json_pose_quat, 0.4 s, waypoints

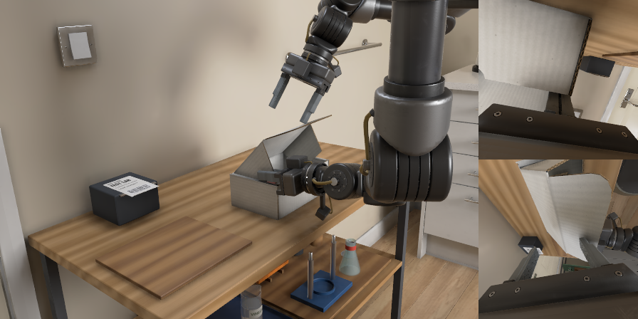R 511 43 1028, 17 48 -86, -94 -18 -29, 80. L 495 136 898, 97 18 -15, -18 98 1, 2. Base. Camera -248 773 1265, 75 -58 -32, -62 -79 -4
{"right": {"position": [0.511, 0.043, 1.028], "rotation": [0.249, -0.765, 0.588, 0.081], "gripper": 0.080}, "left": {"position": [0.495, 0.136, 0.898], "rotation": [0.650, -0.064, 0.755, 0.061], "gripper": 0.002}, "base": [0.000, 0.000, 0.000]}

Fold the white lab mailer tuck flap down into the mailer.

{"right": {"position": [0.510, 0.042, 0.977], "rotation": [0.178, -0.759, 0.611, 0.140]}, "left": {"position": [0.495, 0.136, 0.899], "rotation": [0.648, -0.066, 0.756, 0.060], "gripper": 0.000}}
